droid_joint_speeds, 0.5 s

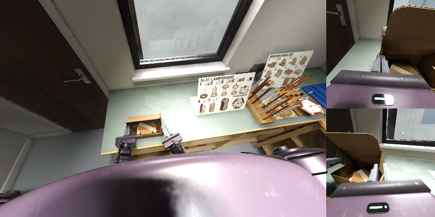R joints -6 34 -76 97 61 8 18, 373 -53 156, 95 31 -7, 32 -94 11, 14. L joints -16 36 -56 99 57 -2 28, 413 178 127, 98 -1 -22, -1 -100 0, 2. Torso joints 911. Base. Head -8 58. Camera 120 -9 788, 52 -7 -85, -14 -99 0

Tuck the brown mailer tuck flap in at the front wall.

[0.54, 0.67, -0.18, 0.06, -0.74, 0.74, 0.02, 0.68, 0.00, 0.00, 0.00, 0.00, 0.00, 0.00, 0.00, 1.00, 0.000, 0.000, 0.000, 0.000, 0.00, 0.00]
